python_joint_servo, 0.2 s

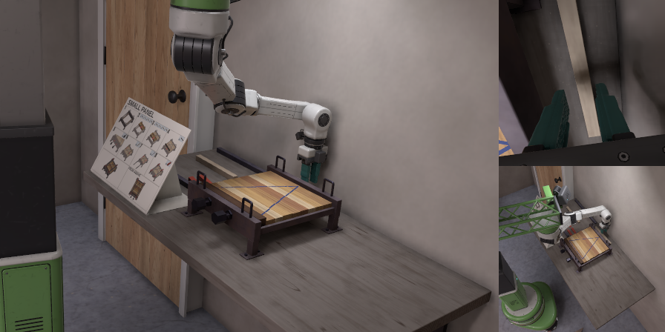R joints -58 58 77 52 -58 -80 82, 851 256 88, 0 0 -100, 97 26 0, 33. Torso joints 599. Base. Camera -175 -1394 842, 41 84 -35, 91 -40 8
arm.servo_j([-1.014, 1.016, 1.352, 0.906, -1.005, -1.392, 1.427])
arm.gripper.move(0.033)
torso.move(0.599)
base.move(0.000, 0.000, 0.000)

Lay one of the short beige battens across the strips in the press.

arm.servo_j([-1.007, 1.006, 1.351, 0.880, -0.999, -1.372, 1.443])
